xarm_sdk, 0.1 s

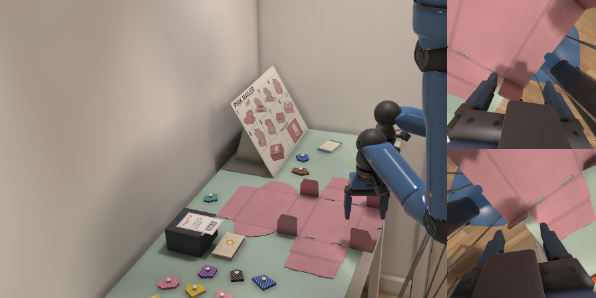R 301 -100 100, 5 3 -100, 96 -27 4, 68. L 270 74 91, 2 0 -100, -85 -53 -2, 86. Base. Camera -178 1314 964, 53 -71 -45, -82 -57 -6
right.set_servo_cartesian([301.0, -100.5, 100.0, 177.8, -2.1, 74.3])
right.set_gripper_position(611)
left.set_servo_cartesian([270.3, 74.4, 91.3, -179.1, -0.8, -57.9])
left.set_gripper_position(781)
base.move(0.0, 0.0, 0.0)

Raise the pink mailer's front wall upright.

right.set_servo_cartesian([296.9, -98.6, 95.8, 178.9, -1.0, 86.7])
right.set_gripper_position(647)
left.set_servo_cartesian([273.2, 56.9, 65.6, -181.2, 0.3, -70.8])
left.set_gripper_position(827)
base.move(0.1, 0.1, 0.0)
